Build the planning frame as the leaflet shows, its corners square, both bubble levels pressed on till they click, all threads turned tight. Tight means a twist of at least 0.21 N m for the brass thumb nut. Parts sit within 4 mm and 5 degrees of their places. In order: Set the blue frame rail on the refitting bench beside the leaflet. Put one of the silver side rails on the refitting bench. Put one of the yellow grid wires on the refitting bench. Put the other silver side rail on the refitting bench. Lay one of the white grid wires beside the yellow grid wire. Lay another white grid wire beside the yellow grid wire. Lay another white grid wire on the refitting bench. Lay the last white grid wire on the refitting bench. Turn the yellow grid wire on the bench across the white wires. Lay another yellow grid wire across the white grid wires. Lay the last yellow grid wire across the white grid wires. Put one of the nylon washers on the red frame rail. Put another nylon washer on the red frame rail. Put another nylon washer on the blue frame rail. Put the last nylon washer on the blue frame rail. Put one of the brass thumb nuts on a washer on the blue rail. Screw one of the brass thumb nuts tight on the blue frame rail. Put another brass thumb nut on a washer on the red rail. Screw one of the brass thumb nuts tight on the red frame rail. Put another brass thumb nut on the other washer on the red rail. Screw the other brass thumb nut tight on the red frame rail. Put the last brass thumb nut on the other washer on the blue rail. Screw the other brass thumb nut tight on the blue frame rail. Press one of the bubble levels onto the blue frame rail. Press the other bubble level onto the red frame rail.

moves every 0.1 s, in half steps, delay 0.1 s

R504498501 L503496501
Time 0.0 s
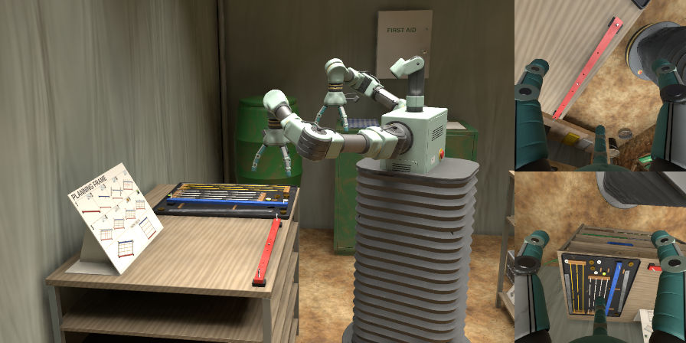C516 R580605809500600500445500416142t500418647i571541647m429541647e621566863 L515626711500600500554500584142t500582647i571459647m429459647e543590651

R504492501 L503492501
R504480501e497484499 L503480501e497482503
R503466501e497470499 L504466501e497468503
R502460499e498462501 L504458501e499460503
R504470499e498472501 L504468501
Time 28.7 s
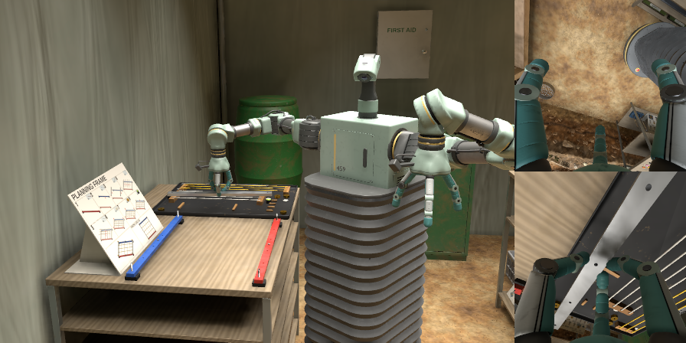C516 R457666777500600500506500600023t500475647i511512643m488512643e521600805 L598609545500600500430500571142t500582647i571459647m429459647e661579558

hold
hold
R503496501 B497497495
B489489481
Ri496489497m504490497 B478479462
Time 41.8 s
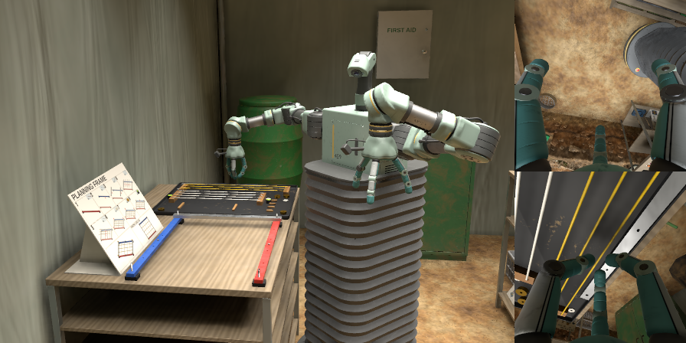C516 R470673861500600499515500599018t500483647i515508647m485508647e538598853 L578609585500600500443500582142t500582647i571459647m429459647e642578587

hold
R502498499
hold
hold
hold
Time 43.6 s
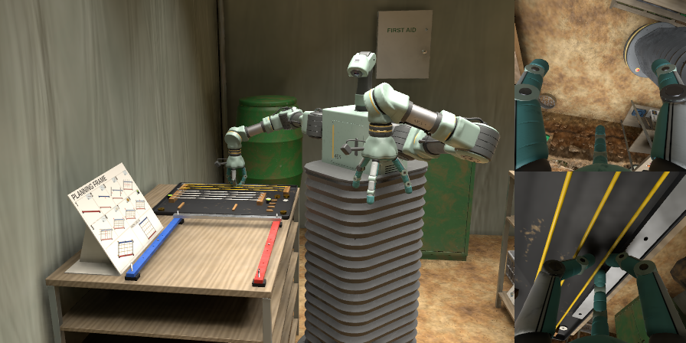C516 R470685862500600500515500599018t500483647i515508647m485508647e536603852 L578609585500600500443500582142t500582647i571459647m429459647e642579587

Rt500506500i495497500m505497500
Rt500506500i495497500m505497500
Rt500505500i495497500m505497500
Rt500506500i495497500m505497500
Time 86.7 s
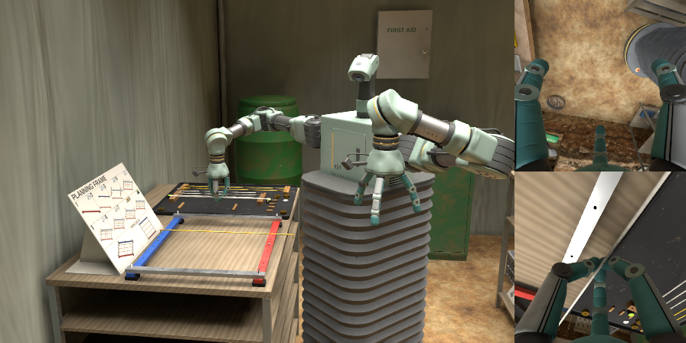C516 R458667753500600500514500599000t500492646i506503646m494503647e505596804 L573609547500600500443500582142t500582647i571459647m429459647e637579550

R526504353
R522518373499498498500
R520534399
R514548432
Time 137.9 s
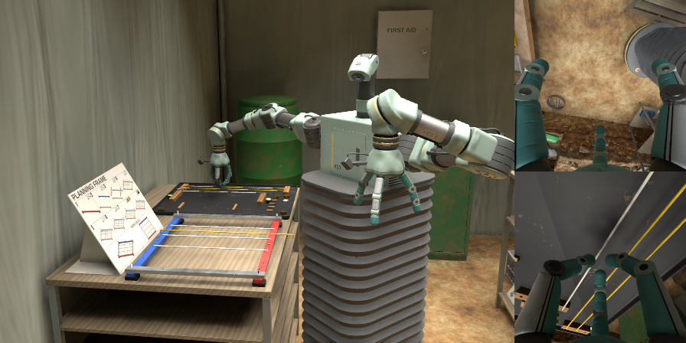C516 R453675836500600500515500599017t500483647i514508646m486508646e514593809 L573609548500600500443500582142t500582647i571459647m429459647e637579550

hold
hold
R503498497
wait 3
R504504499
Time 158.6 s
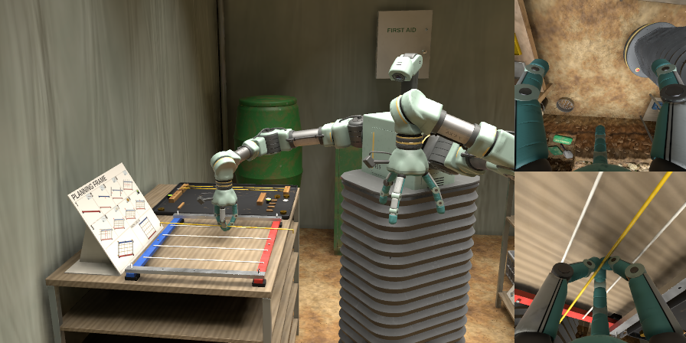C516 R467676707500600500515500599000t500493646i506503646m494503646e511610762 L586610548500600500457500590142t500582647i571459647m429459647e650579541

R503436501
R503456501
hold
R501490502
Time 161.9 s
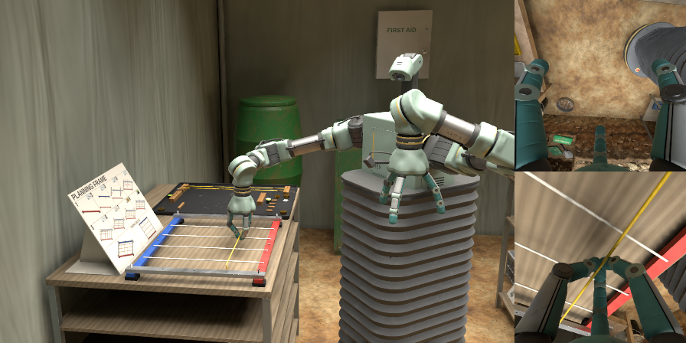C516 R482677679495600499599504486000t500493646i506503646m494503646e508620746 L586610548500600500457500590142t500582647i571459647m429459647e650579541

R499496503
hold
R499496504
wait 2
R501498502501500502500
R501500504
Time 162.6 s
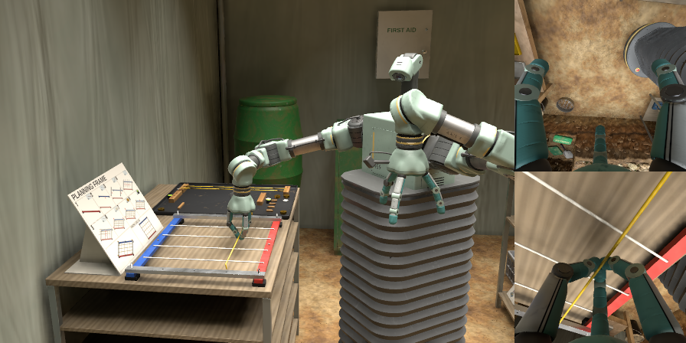C516 R482677679495600499599504486000t500493646i506503646m494503646e508620746 L586610548500600500457500590142t500582647i571459647m429459647e650579541

R501500504501500504500
R501500504
R501500504
hold
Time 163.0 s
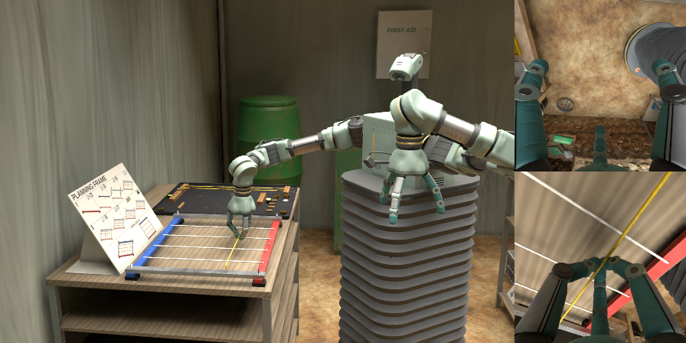C516 R482677679494600500599506487000t500493646i506503646m494503646e508620746 L586610548500600500457500590142t500582647i571459647m429459647e650579541

hold
hold
R501500502
R501502502
R501506502
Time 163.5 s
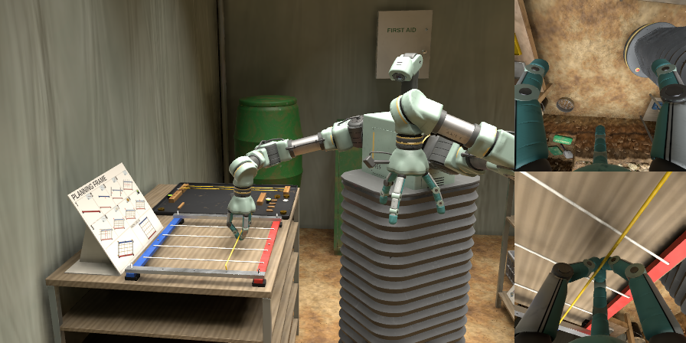C516 R482677679494600500599506487000t500493646i506503646m494503646e508620746 L586610548500600500457500590142t500582647i571459647m429459647e650579541

R501510502
R503512501
R503512501
R503512501
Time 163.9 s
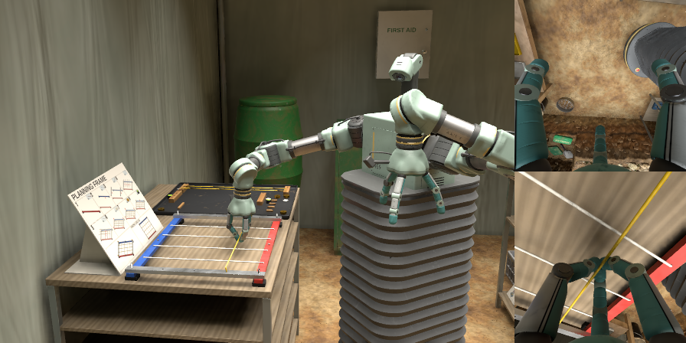C516 R482679679494600500599506487000t500493646i506503646m494503646e509621746 L586610548500600500457500590142t500582647i571459647m429459647e650579541

R503512503499500503500
R503510503
R503506503
R503502501500500500500
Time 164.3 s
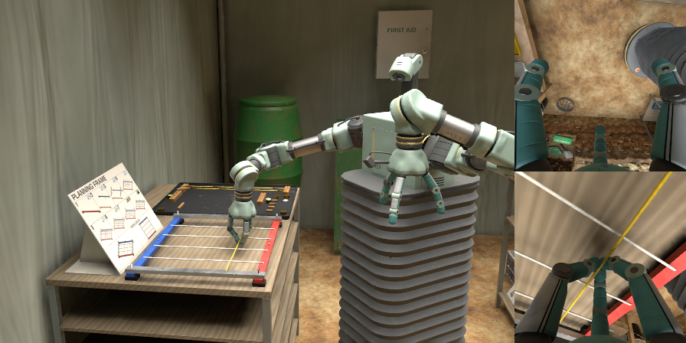C516 R482682679493600500599507486000t500493646i506503646m494503646e509623746 L586610548500600500457500590142t500582647i571459647m429459647e650579541

R503500501
hold
hold
hold
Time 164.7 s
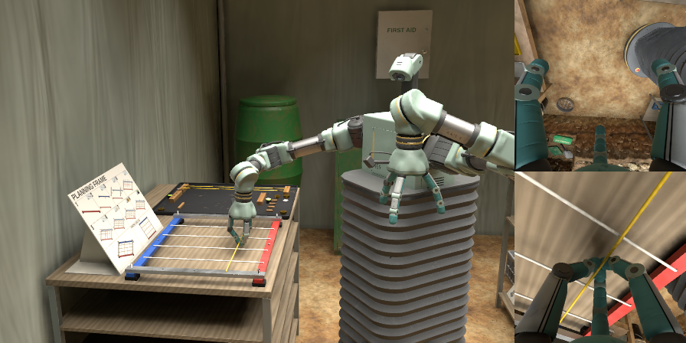C516 R482682679493600500599507486000t500493646i506503646m494503646e509623746 L586610548500600500457500590142t500582647i571459647m429459647e650579541

Rt500501498i497499497m503499497
R503498501t500494500i504503500m496503500
Rt500489501i510506501m490506501
Rt500490501i509506501
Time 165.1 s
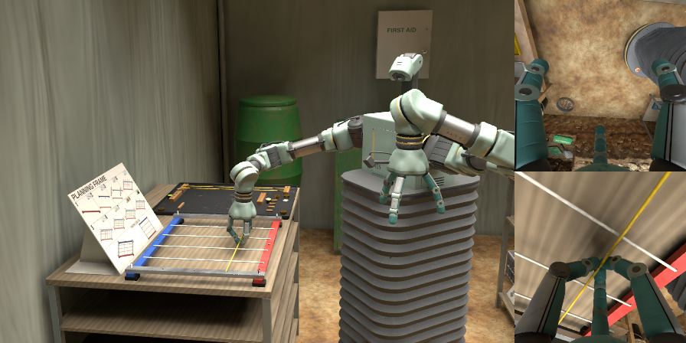C516 R482682679493600500599507486004t500489646i508504646m492504646e509623746 L586610548500600500457500590142t500582647i571459647m429459647e650579541

hold
Rt500498500i503502500m497502500
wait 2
R503498503
hold
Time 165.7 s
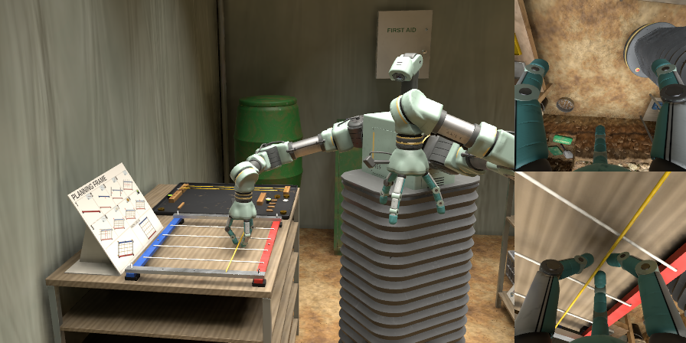C516 R482682679493600500599507487022t500481647i516510647m484509647e509623746 L586610548500600500457500590142t500582647i571459647m429459647e650579541

hold
R503496503
R504486501
R504472501t500501500
R503452501t500504498i495497498m505497498
R503438503t500502500i498499500m502499500
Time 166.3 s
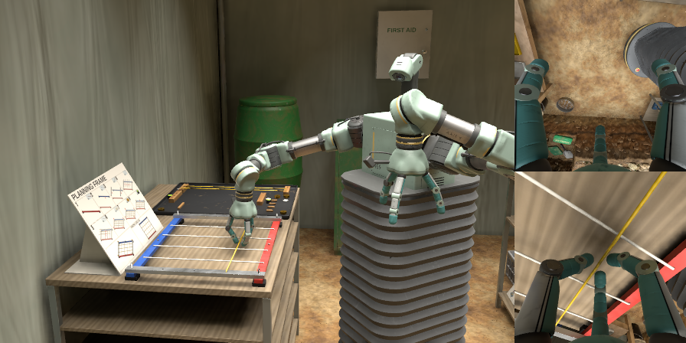C516 R483681679493600500599507486022t500481647i516510647m484509647e509622746 L586610548500600500457500590142t500582647i571459647m429459647e650579541

R503434503t500503499i497498499m503498499
R503438503t500505498i494496497m506497497
R503456501t500499501i501500501m499501501
hold
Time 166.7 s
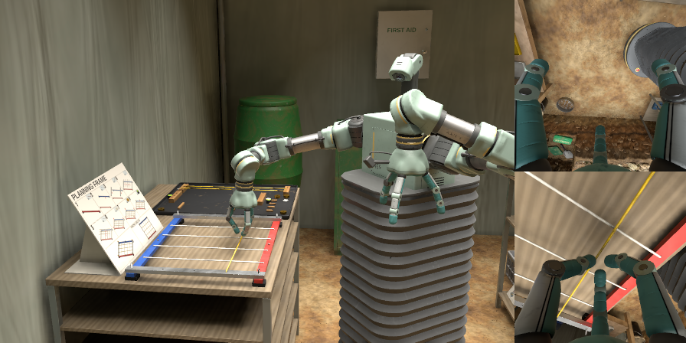C516 R483671679493600500599507486012t500485645i512507645m488507645e508617747 L586610548500600500457500590142t500582647i571459647m429459647e650579541

R501490502
Rt500499500
hold
hold
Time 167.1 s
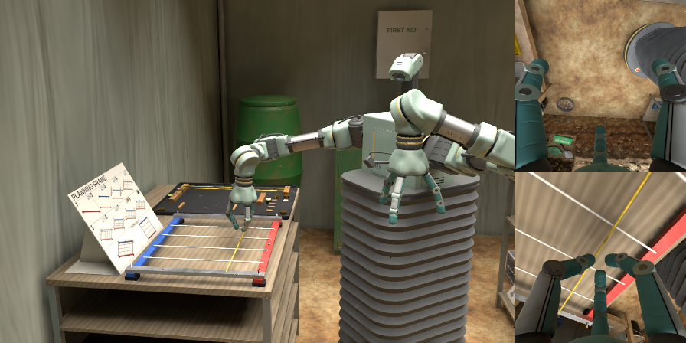C516 R483668679493600500599507487017t500483647i514508647m485509647e507615747 L586610548500600500457500590142t500582647i571459647m429459647e650579541

B503497500
B511489500
B523479500
B534469500
B540462500
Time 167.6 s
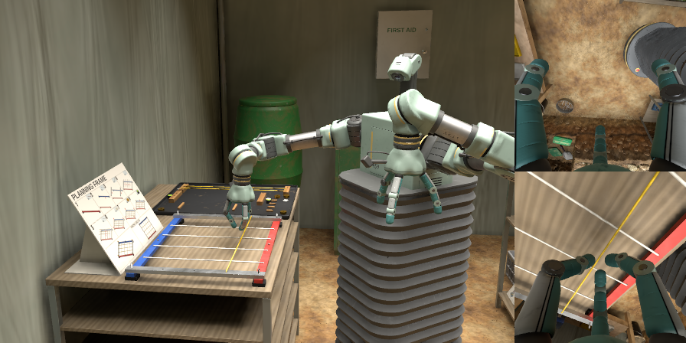C516 R479667680492600500599508487018t500483646i514508647m485509647e502615748 L583610549499600501456499590142t500582647i571459647m429459647e644579542

B542460500
B538464500
B530472500
B518483500
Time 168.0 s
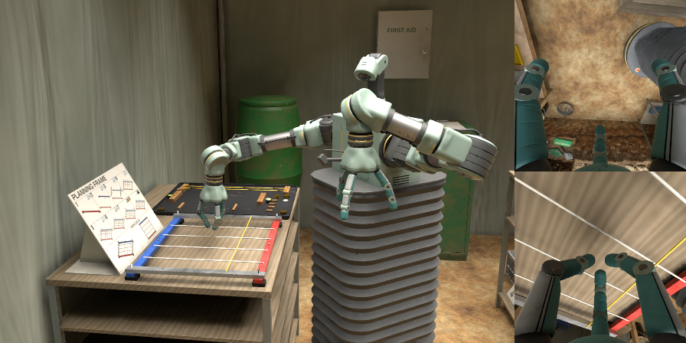C516 R455669688494600500599506486018t500483646i514508647m485509647e480615755 L557610557501600500457501590142t500582647i571459647m429459647e623579549

hold
hold
hold
hold
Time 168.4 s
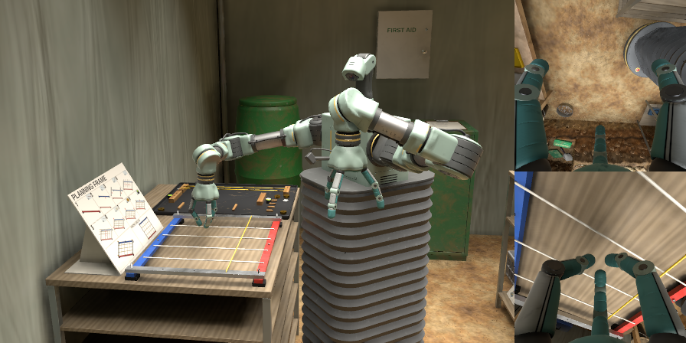C516 R450668690493600500599507486018t500483646i514508647m485509647e474615757 L554609558500600500456500590142t500582647i571459647m429459647e619579551

hold
hold
hold
hold
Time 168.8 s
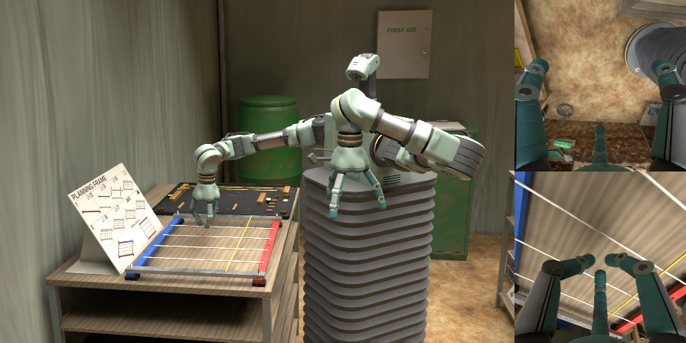C516 R450669689493600500599507487018t500483646i514508647m485509647e475615757 L553610558500600500457500590142t500582647i571459647m429459647e617579551

hold
hold
hold
hold
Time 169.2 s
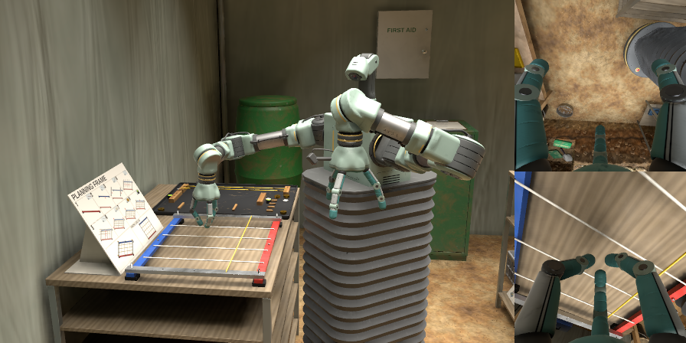C516 R451668689493600500599507487018t500483646i514508647m485509647e475615757 L554610558500600500457500590142t500582647i571459647m429459647e618579551

R503498528500492500500
R506498557500484500500
R512498595502474499500
R513498620501468497500
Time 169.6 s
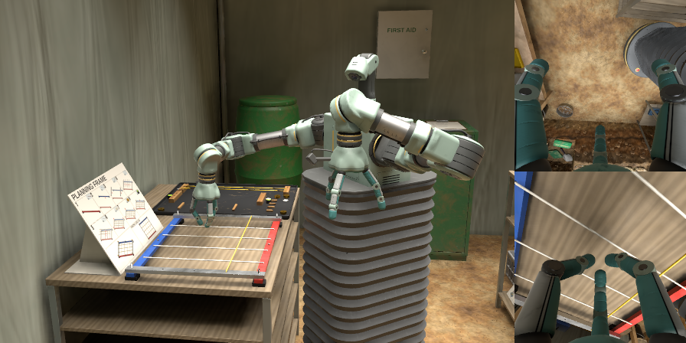C516 R451668692493600500599507490018t500483646i514508647m485509647e475614760 L553610558500600500457500590142t500582647i571459647m429459647e618579551

R516498640503462497500
R516498653503458497500
R516498659504454499500
R516498661501454497500
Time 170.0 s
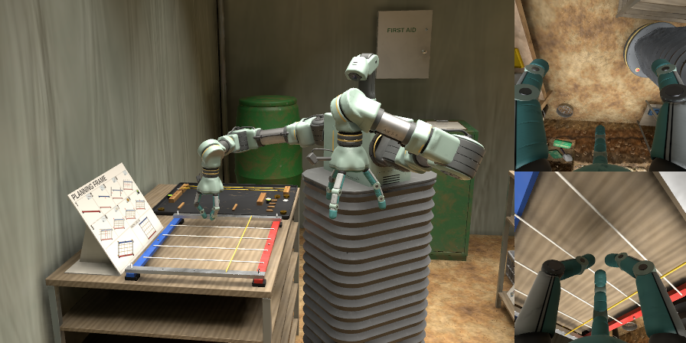C516 R453668716494600500599506512018t500483646i514508647m485509647e484610784 L554609558500600500457500590142t500582647i571459647m429459647e618579551

R519498662501454497500
R519498662503454497500
R518496660504454499500
R518498660503454497500
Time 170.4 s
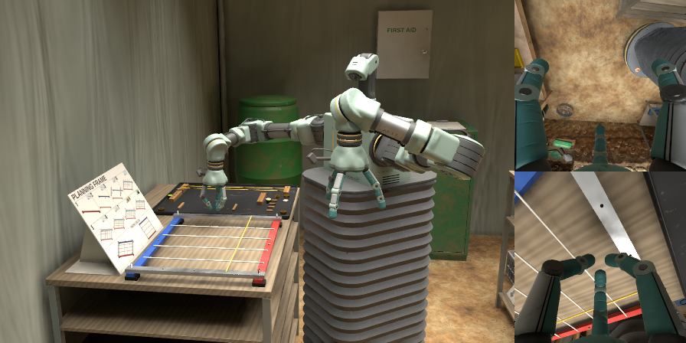C516 R456668739495600500594505534018t500483646i514508647m485509647e495606799 L554609558500600500457500590142t500582647i571459647m429459647e618579551

R518498660501454497500
R518498660501454497500
R518498660502454499500
R518496660502454499500
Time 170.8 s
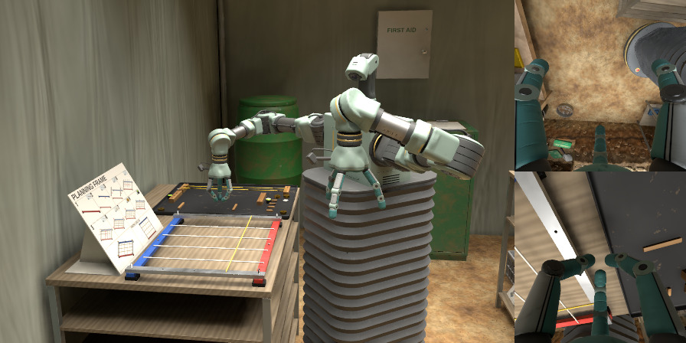C516 R458668764497600500582503557018t500483646i514508647m485509647e510600814 L553609558500600500457500590142t500582647i571459647m429459647e617579551

R518496660502454499500
R518496660501454497500
R516498661501454497500
R516498661501452497500
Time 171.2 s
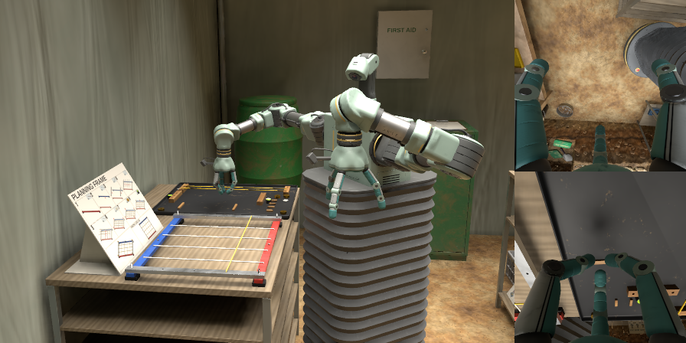C516 R461668790498600499565502576018t500483646i514508647m485509647e524593821 L553609558500600500457500590142t500582647i571459647m429459647e617579551

R518498660502452499500e541484516
R518498658502452499500
R517498656502454499500
R518502652502456499500
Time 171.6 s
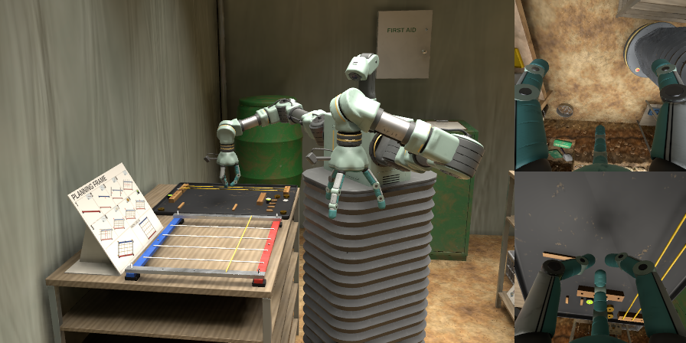C516 R464669816499600499543501590018t500483646i514508647m485509647e532590824 L553609558500600500457500590142t500582647i571459647m429459647e617579551

R516510634502460499500
R513520611502466499500
R511530579502476499500
R508532550502484499500
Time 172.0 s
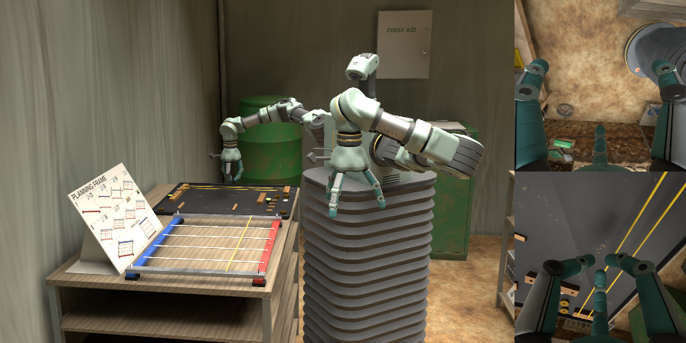C516 R466670839500600499522501598018t500483646i514508647m485509647e532590824 L553609559500600500457500590142t500582647i571459647m429459647e617579551

R506524525
R503512510
hold
hold
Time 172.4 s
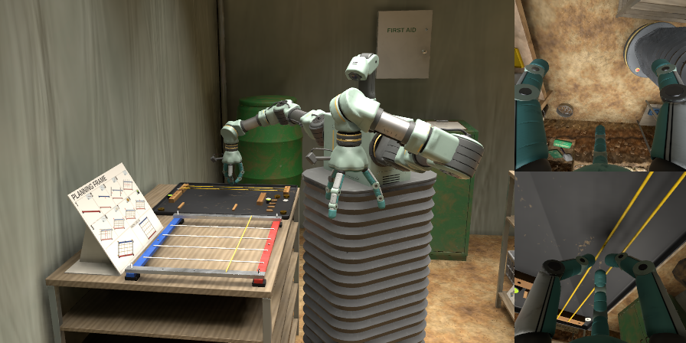C516 R467675845500600500515500599018t500483646i514508647m485509647e530592824 L553609559500600500457500590142t500582647i571459647m429459647e617579551

hold
hold
hold
R503496497
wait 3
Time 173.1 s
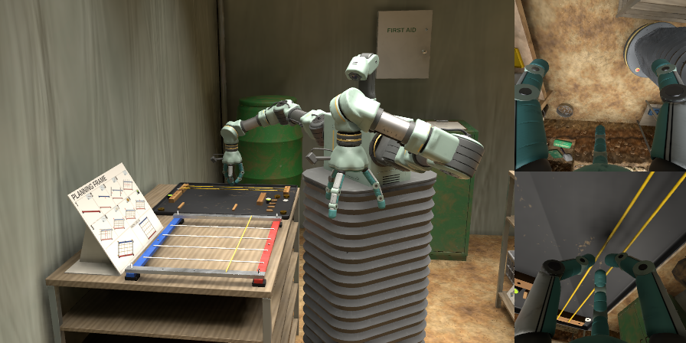C516 R467675845500600500515500599018t500483646i514508647m485509647e530591824 L553609559500600500457500590142t500582647i571459647m429459647e617579551

R502506499
R502514499
R502524499
R502530499
R502532499
